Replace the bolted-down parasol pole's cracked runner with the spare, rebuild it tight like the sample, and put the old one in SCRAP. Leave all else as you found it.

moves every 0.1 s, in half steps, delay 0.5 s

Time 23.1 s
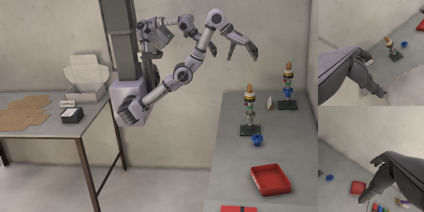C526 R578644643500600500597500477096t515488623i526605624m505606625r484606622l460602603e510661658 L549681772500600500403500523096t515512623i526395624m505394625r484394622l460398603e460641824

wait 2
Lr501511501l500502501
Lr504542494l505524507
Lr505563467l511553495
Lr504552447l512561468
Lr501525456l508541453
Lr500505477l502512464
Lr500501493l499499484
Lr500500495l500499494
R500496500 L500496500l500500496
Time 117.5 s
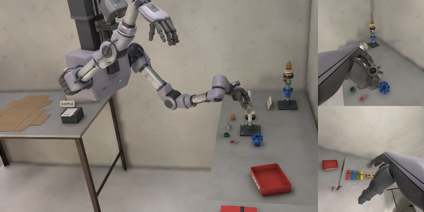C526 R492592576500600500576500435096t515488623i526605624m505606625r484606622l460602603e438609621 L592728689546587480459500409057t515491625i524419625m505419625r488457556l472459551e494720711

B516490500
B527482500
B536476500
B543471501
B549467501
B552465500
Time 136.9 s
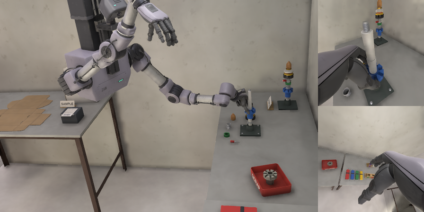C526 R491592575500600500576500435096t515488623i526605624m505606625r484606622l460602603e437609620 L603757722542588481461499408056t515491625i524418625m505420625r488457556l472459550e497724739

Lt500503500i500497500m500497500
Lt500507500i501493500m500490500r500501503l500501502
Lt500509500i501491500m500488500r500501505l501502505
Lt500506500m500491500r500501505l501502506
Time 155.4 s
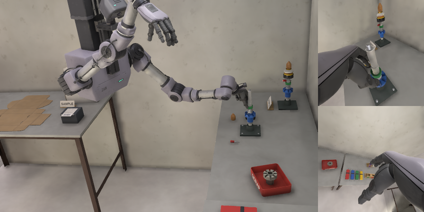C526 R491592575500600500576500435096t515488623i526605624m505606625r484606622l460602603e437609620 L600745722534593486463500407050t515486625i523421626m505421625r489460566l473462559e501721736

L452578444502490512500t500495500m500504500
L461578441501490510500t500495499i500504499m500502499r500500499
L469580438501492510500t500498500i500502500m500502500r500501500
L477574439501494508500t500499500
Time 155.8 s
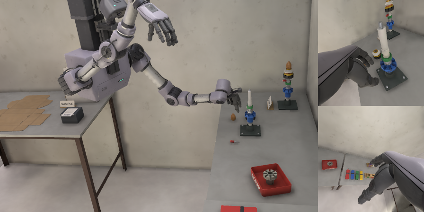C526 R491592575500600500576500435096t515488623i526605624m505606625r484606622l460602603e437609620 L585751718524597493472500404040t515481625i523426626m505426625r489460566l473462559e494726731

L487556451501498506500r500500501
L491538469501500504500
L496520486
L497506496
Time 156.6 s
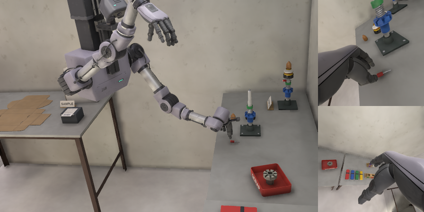C526 R491592575500600500576500435096t515488623i526605624m505606625r484606622l460602603e437609620 L569781697512599498483500401026t515474625i522433626m505433625r489460566l473462559e487724710

L512526500500502500500
L510524501t500497500i500504500m500502500
L508520499500502500500t500493500i499507500m500505500
L506512499m500505500
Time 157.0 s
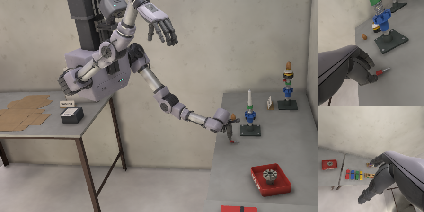C526 R491592575500600500576500435096t515488623i526605624m505606625r484606622l460602603e437609620 L569781696512599498483500401026t515474625i522433626m505433625r489460566l473462559e487724710

L504506499t500494500i499507500m500505500
Lt500494500i499507500m500505500
Lt500494500i499507500m500505500
Lt500499499i500502499m500505500
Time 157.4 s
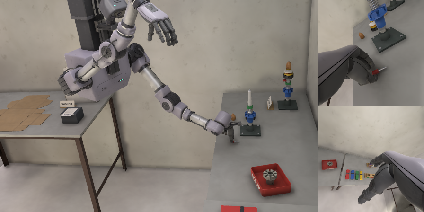C526 R491592575500600500576500435096t515488623i526605624m505606625r484606622l460602603e437609620 L571787696511599498482500402025t515474625i522434626m505433625r489460566l473462559e490722708

Lt500495498i500505498m500501499
Lt501490497i499507498m500502499r500500498l500500499
Lt501488497m500502498r500500497l500500497
hold
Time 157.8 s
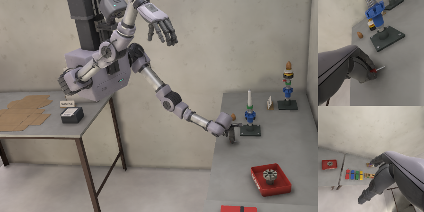C526 R491592575500600500576500435096t515488623i526605624m505606625r484606622l460602603e437609620 L572788696511599498481500402011t515467625i521441626m505439626r489460566l473462559e491721707

Li499507497m500504498r500500497
Lr500500497l500500498
hold
Lm500503499r500500497l500500498
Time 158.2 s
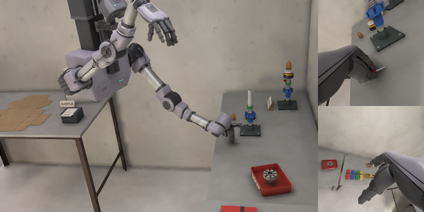C526 R491592575500600500576500435096t515488623i526605624m505606625r484606622l460602603e437609620 L572788696511599498481500402010t515467625i521443626m505441626r489460566l473462559e491721707

L500492500
L500474502500500498500r500499497l500499498
L503452510499500496500
L509430519499502494500
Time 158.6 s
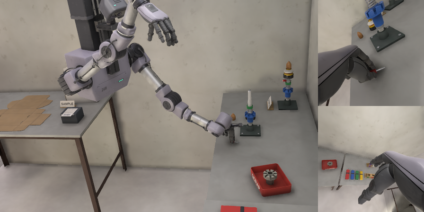C526 R491592575500600500576500435096t515488623i526605624m505606625r484606622l460602603e437609620 L572788696511599498481500402009t515466625i521444626m505441625r489460562l473462556e491721707

L512418527499502494500
L513412534499502494500
L516414542499504494500
L519420548499504494500
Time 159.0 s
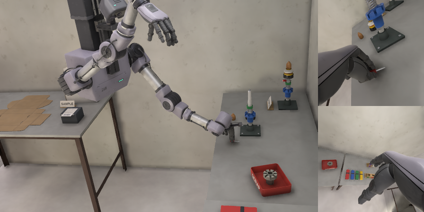C526 R491592575500600500576500435096t515488623i526605624m505606625r484606622l460602603e437609620 L572786696511599498481500402009t515466625i521443626m505441625r489459559l473462554e490721708

L524426557499504494500
L529430562499504494500
L533442564499502494500
L539452563499500494500
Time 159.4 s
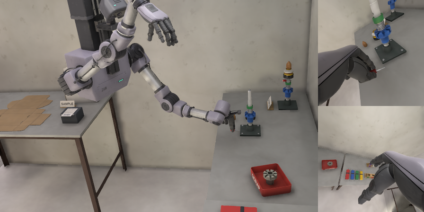C526 R491592575500600500576500435096t515488623i526605624m505606625r484606622l460602603e437609620 L574769701516599497480500402009t515466625i521443626m505441625r488459558l473461553e489725715

L540466555499500494500
L534476538499498494500
L521488521
L509496509t503490497m500504498r500499499l500499499
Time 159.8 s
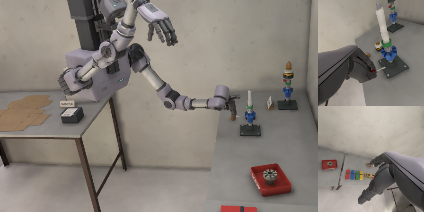C526 R491592575500600500576500435096t515488623i526605624m505606625r484606622l460602603e437609620 L580753713520598495476500403009t515466625i521443626m505441625r488459558l473461553e492726725

L502500502
hold
hold
hold
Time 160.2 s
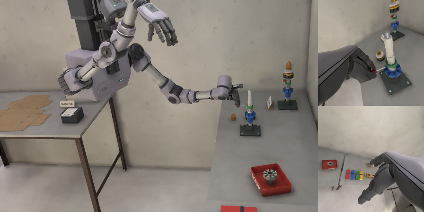C526 R491592575500600500576500435096t515488623i526605624m505606625r484606622l460602603e437609620 L588745724524597494476500403009t515466625i521443626m505441625r488459558l473461553e499723734

L504500499499500494500
L510500499497502490500
L512500498
L514500498
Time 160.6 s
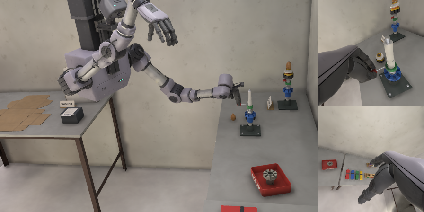C526 R491592575500600500576500435096t515488623i526605624m505606625r484606622l460602603e437609620 L589744725525597494477500403009t516466625i521443626m505441625r488458557l472460552e500722735

L518500495500500498500
L521500495
L523500495
L525498494t501492498i500505498m500502499
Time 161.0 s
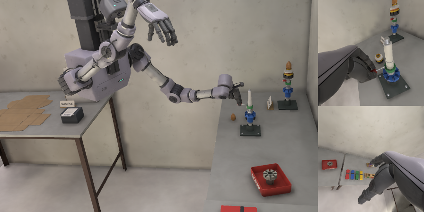C526 R491592575500600500576500435096t515488623i526605624m505606625r484606622l460602603e437609620 L590744725528596493476500403009t516466625i521443626m505441625r488458557l472460552e499722736

L521500495t500497500i500502500m500501500
L516500496t500501500i500499500m500499500
L510500499
Lt500501500m500499500
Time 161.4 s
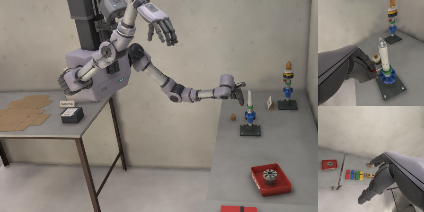C526 R491592575500600500576500435096t515488623i526605624m505606625r484606622l460602603e437609620 L594744724529595493476500403009t516466625i521443626m505441625r488458557l472460552e501721734

Li500499500m500499500
Lt501503500i500497500m500497500
Lt501506499i501492499m500493500r500501503l500501502
Lt500507499i501490499m500492500r500501505l500501504
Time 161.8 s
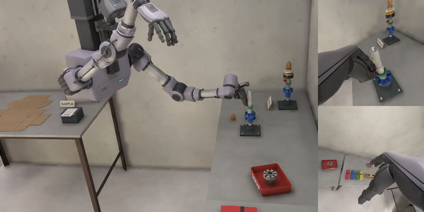C526 R491592575500600500576500435096t515488623i526605624m505606625r484606622l460602603e437609620 L598744723529595493476500403010t515467625i521443627m505441625r488458557l472460552e504718731

Lt499504499i501493499r500502506l500502505
Lm500498500r500501505l500501505
L496494501500502500500i500499500m500499500r500501504
L487478506500510500500t500504500i500496500m500496500l500500502
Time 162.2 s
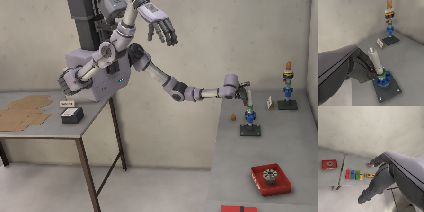C526 R491592575500600500576500435096t515488623i526605624m505606625r484606622l460602603e437609620 L599744723529595493476500403013t515469625i521441626m505439625r488458557l472460552e504718731

L481476519500518500500t500508500i501493500m500493500r500500502l500500501
L477492540500522498500t500511500i501490500m500490500l500500501
L482516557497524496500t500511500i501489500m500489500
L494542572497526494500t500511500i501489500m500489500
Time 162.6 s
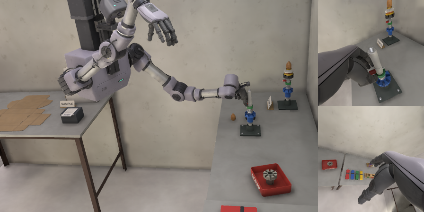C526 R491592575500600500576500435096t515488623i526605624m505606625r484606622l460602603e437609620 L599744723529595493476500403027t515474624i522432625m505432625r489460563l473462557e504718731

L510560581497524494500t500511500i501489500m500489500
L522566584495520495500t500512500i501489500m500489500
L532566580495518493500t500510500i501490500m500491500
L538568579495518493500m500494500
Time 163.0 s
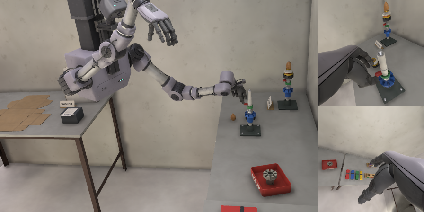C526 R491592575500600500576500435096t515488623i526605624m505606625r484606622l460602603e437609620 L595741727529595489465500406040t515481624i523426625m505425625r489460566l473462559e501721740

L541570575495518495500
L543572573497518494500
L539566561497518494500
L529554544497516494500
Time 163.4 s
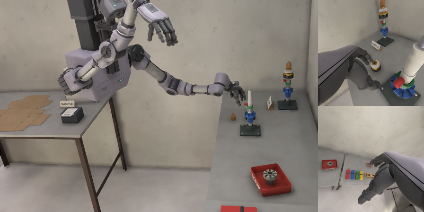C526 R491592575500600500576500435096t515488623i526605624m505606625r484606622l460602603e437609620 L597752743530594482450500414067t515494624i524412625m505412625r489460566l473462559e495721764

L518536528497510496500
L508518511500504498500
L502506502
hold
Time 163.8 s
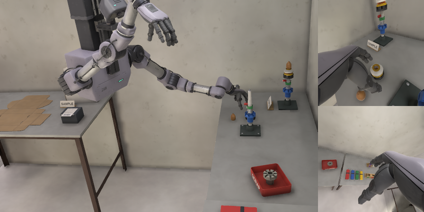C526 R491592575500600500576500435096t515488623i526605624m505606625r484606622l460602603e437609620 L605767759531592475438499422080t515501624i525406625m505406625r489460566l473462559e495717773

L500500500500500500500
hold
hold
L503514495
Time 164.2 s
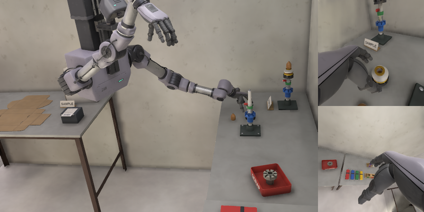C526 R491592575500600500576500435096t515488623i526605624m505606625r484606622l460602603e437609620 L609775765531591471432500427080t515501624i525406625m505406625r489460566l473462559e497716771

L509528491
L512538488
L512540488t500498500i500503500m500502500
L510538488t500495500i499506500m500505500
L509530491t500495500m500505500
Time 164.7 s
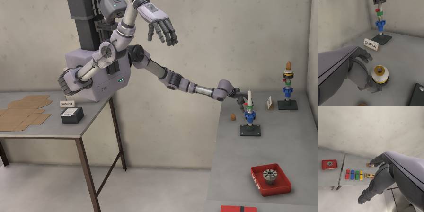C526 R491592575500600500576500435096t515488623i526605624m505606625r484606622l460602603e437609620 L609775765531591471432500427080t515501624i525406625m505406625r489460566l473462559e497717771

L507524493t500495500i499506500m500505500
L505516495t500495500i499506500m500505500
Lt500495500i499506500m500505500
L500502500t500495500i499505500m500505500
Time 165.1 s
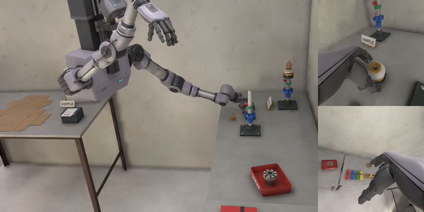C526 R491592575500600500576500435096t515488623i526605624m505606625r484606622l460602603e437609620 L612783763531591471431500427078t515500624i525407625m505407625r489460566l473462559e500718762

Lt500495500i500505500m500505500
Lt500501500i500501500m500505500
Lt500499500m500501500
Lt500492500i500503500m500502500r500500499l500500499
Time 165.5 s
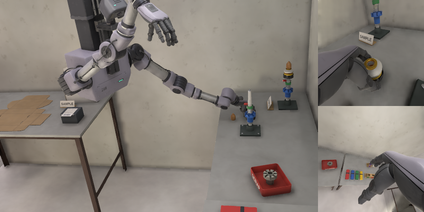C526 R491592575500600500576500435096t515488623i526605624m505606625r484606622l460602603e437609620 L613788762531591471432500427065t515494624i524415625m505413625r489460566l473462559e504716754

Lt501485499i500506500m500504499r500500497l500500497
Lt501483499i499507500m500506499
Lt501485499r500500497
Lt501484499i499509499m500508499r500500497l500500498
Ll500500498
Lr500500497l500500498
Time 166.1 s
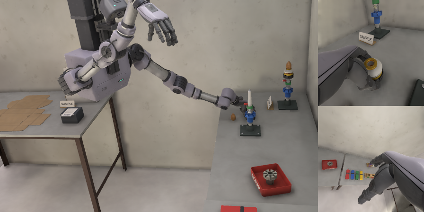C526 R491592575500600500576500435096t515488623i526605624m505606625r484606622l460602603e437609620 L613788762531591471432500427059t515492624i524418625m505417625r489460566l473462559e504716754

L500496500r500500497l500500498
L502480500
L506460499r500499497l500499498
L514434496
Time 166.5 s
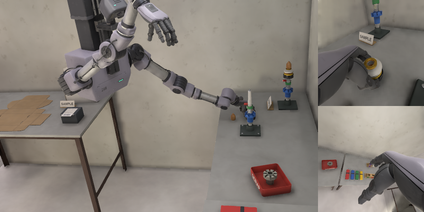C526 R491592575500600500576500435096t515488623i526605624m505606625r484606622l460602603e437609620 L613788762531591471432500427057t515490624i524418625m505418625r489460562l473462556e504716754

L519414489500498500500
L520402485r500499499l500499499
L519402481500498502500
L519404479500498502500
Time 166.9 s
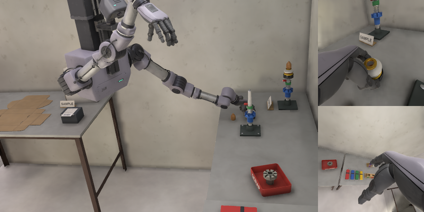C526 R491592575500600500576500435096t515488623i526605624m505606625r484606622l460602603e437609620 L613785761531591471432500427057t515490624i524419625m505418625r489460558l473462554e504717755

L518402473500496500500
L514402470
L507404467500496500500
L503406465500496502500
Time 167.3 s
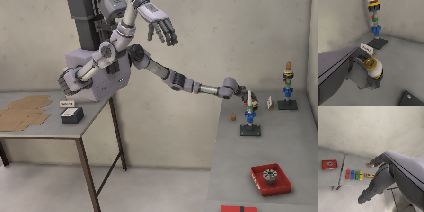C526 R491592575500600500576500435096t515488623i526605624m505606625r484606622l460602603e437609620 L617767759531591472433500426057t515490624i524419625m505418625r488458556l472461552e503715763

L500406460500496502500
L493408454500494500500
L487414451500492500500
L478418447500492502500
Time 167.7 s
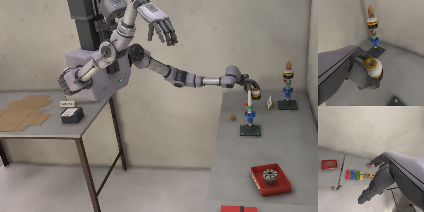C526 R491592575500600500576500435096t515488623i526605624m505606625r484606622l460602603e437609620 L620746753532591473435500424057t515490624i524419625m505418625r488458556l472461552e507711764

L471422441500490502500
L460434435500486502500
L452450432500484502500
L451480438500480500500
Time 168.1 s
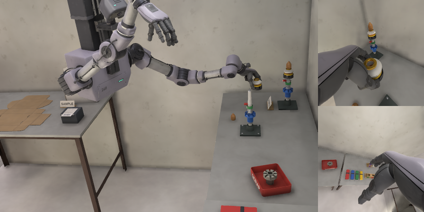C526 R491592575500600500576500435096t515488623i526605624m505606625r484606622l460602603e437609620 L619726744533591474438500422057t515490624i524419625m505418625r488458556l472461552e511707760

L456504446502478500500
L468526460502480502500
L485532478500484502500
L495522493
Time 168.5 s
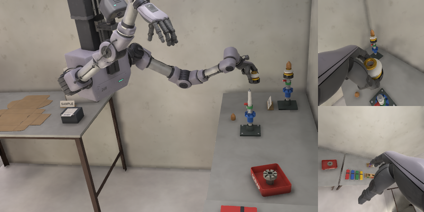C526 R491592575500600500576500435096t515488623i526605624m505606625r484606622l460602603e437609620 L612711732534591477445500416057t515490624i524419625m505418625r488458556l472461552e514706749

hold
hold
L500500500
L500502500
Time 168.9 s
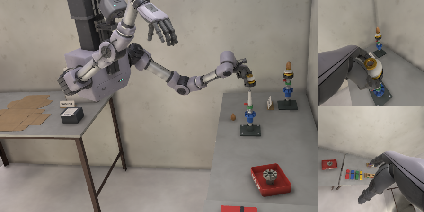C526 R491592575500600500576500435096t515488623i526605624m505606625r484606622l460602603e437609620 L604712722537592483458500409057t515490624i524419625m505418625r488458556l472461552e511710736

L500510502498500500500
L502520502496500503500
L502524502
L500524500
L500526498
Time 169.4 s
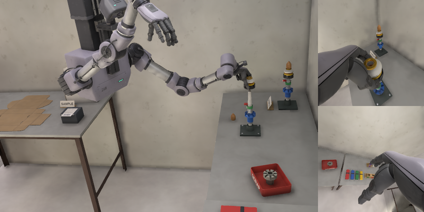C526 R491592575500600500576500435096t515488623i526605624m505606625r484606622l460602603e437609620 L604714722537592484460500408057t515490624i524419625m505418625r488458556l472461552e510712734

L500530500
L500542500
L500552500
L500552500
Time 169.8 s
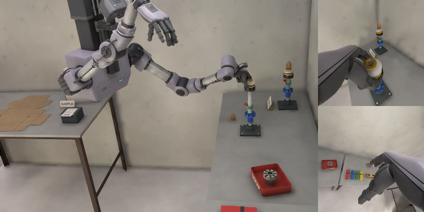C526 R491592575500600500576500435096t515488623i526605624m505606625r484606622l460602603e437609620 L604718722536592483460498408057t515490624i524419625m505418625r488458556l472461552e510712735

L500544500t501488499i500506500m500505499r500499500l500499499
L500530500t500496500i500502500m500502500
L500518500t500501500i500499500m500499500r500501500l500501500
L500508500r500501500l500501501
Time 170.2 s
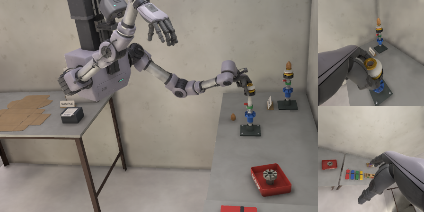C526 R491592575500600500576500435096t515488623i526605624m505606625r484606622l460602603e437609620 L604726722536592483460498408057t515490624i524419625m505418625r488458556l472461552e508715736

L500502500t500501500i500499500m500499500
Li500499500m500499500
Lt500503500i500497500m500497500
Lt500506500i501493500m500493500r500501503l500501502
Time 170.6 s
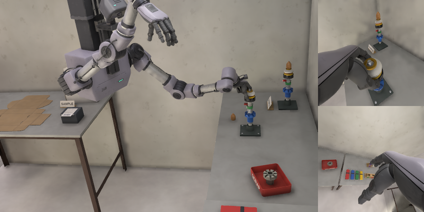C526 R491592575500600500576500435096t515488623i526605624m505606625r484606622l460602603e437609620 L604734722536592483460498408057t515490624i524418625m505418625r488457556l472460551e505718736

Lt500509500i501490500m500490500r500501505l500501504
Lt500506500r500500507l500501505
Li500495500r500501506l500501505
L497498505r500501505
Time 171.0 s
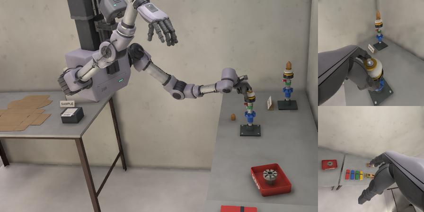C526 R491592575500600500576500435096t515488623i526605624m505606625r484606622l460602603e437609620 L604735722536592483460498408061t515493624i524417625m505416625r488458556l472461552e504718736

L486492518502508498500l500500502
L473494538504512499500l500500501
L460514560505510503500l500500501
L454536575503504506500t501498500i500502500m500502500
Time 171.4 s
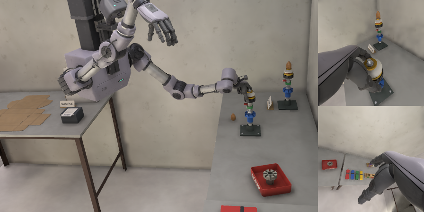C526 R491592575500600500576500435096t515488623i526605624m505606625r484606622l460602603e437609620 L604735722536592483460498408079t514501625i525407625m505407625r489459562l473462556e504718736

L455554577503498508500t501495500i499505500m500506500
L457564579504490512500t500491500i499509500m500509500
L462568572506484513500t500490500i499510500m500511500
L466570570506480515500t500489500i499511500m500511500
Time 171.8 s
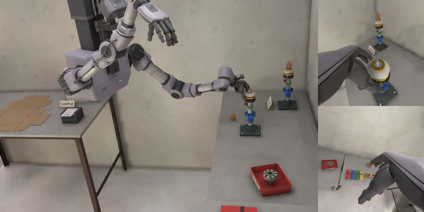C526 R491592575500600500576500435096t515488623i526605624m505606625r484606622l460602603e437609620 L600735727535592482455500411080t514501624i525406626m505406625r489460566l473462559e502720743

L472568561507474517500t500489500i499510500m500507500
L479562552507470519500i500505500m500505500
L487558538505470520500t500497500i500504500m500504500
L498550529505470520500t500502500i500501500m500501500
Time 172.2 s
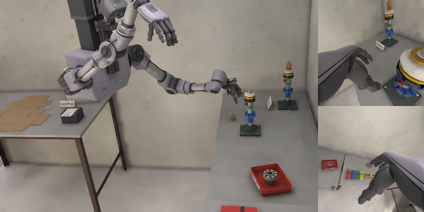C526 R491592575500600500576500435096t515488623i526605624m505606625r484606622l460602603e437609620 L590747744530594486458500409067t515495625i524412626m505413625r489460566l473462559e495721764

L507548521503470522500t500497499i500504499m500503499
L514548514503474522500t500499500i500501500m500501500
L516546512503482518500t500496500i500502500m500502500
L512538510502492512500t500500501i500499500m500499500
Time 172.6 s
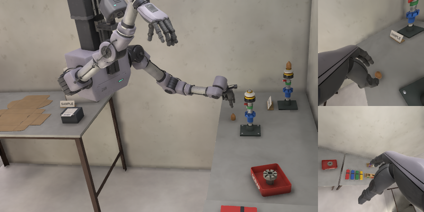C526 R491592575500600500576500435096t515488623i526605624m505606625r484606622l460602603e437609620 L584761757519598495477500403046t515483625i523423626m505422626r489460566l473462559e493721767

L505522507501496506500m500499500
Lt500501500i500499500m500499500
hold
hold
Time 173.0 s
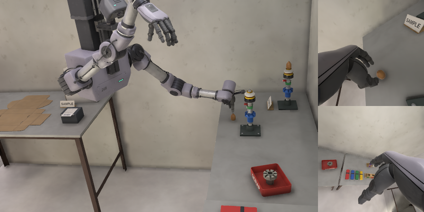C526 R491592575500600500576500435096t515488623i526605624m505606625r484606622l460602603e437609620 L585772762504600499497500400042t515482624i523425625m505425625r489460566l473462559e500720754

L500516500500502500500m500501500
L500534500
L500542500
L500542500t500498500i500502500m500501500
L500532500t500495500i500505500m500505500
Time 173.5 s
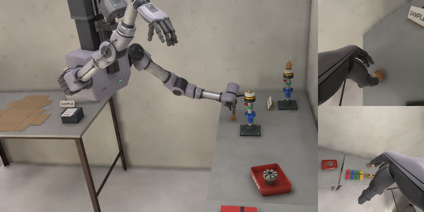C526 R491592575500600500576500435096t515488623i526605624m505606625r484606622l460602603e437609620 L586776763500600500500500400043t515482625i523424625m505424625r489460566l473462559e505717748

L500520500t500495500
L500510500t500495500i500505500m500505500
Lt500495500i500505500m500505500
Lt500495500i500505500m500505500
